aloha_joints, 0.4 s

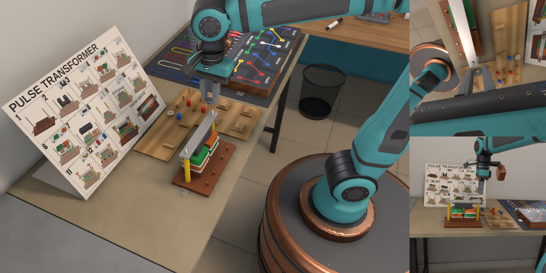R joints 9 -13 115 0 78 111, 510 -70 167, 1 -1 -100, 87 -49 1, 21. Camera 575 639 726, -5 -71 -70, -100 8 0
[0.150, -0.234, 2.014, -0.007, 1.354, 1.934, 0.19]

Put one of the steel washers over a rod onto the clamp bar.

[0.129, -0.243, 2.051, -0.002, 1.329, 1.955, 0.00]
